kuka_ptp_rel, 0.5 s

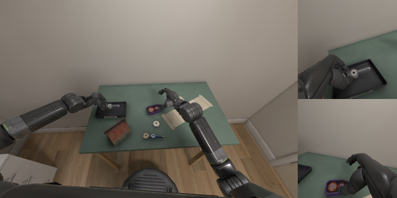R joints 13 15 -25 109 18 -49 39, 496 -39 926, 27 56 -79, 95 -2 31, 79, tips 15 0 124, 23 93 125, 6 94 125, -10 41 64, -21 39 59. L joints 35 64 -58 101 46 -36 64, 485 296 866, 7 -39 -92, -98 -19 1, 2, tips 15 -33 124, 17 -56 125, 7 -45 63, -10 -43 56, -22 -42 51. Torso joints 365. Base. Head 3 50. Camera 70 6 1452, 63 4 -77, 6 -100 0

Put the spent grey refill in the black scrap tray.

R: PTP_REL {A1 -9.57, A2 -3.36, A3 4.58, A4 2.25, A5 -8.34, A6 16.35, A7 8.42}
R: GRIP(78.5)
R: SET_ring({ring_x 0.1, ring_y -1.4, ring_z 1.4})
L: PTP_REL {A1 -0.10, A2 -0.18, A3 -0.01, A4 -0.18, A5 -0.17, A6 0.06, A7 0.01}
L: GRIP(0.2)
L: SET_thumb({thumb_x 0.0, thumb_y 2.0, thumb_z 1.0})
L: SET_index({index_x -0.8, index_y -1.1, index_z 0.9})
L: SET_middle({middle_x 0.0, middle_y 1.4, middle_z 3.3})
L: SET_ring({ring_x 0.2, ring_y 1.1, ring_z 3.0})
L: SET_little({little_x 0.5, little_y 1.1, little_z 0.4})
SET_torso({t1 1.0})
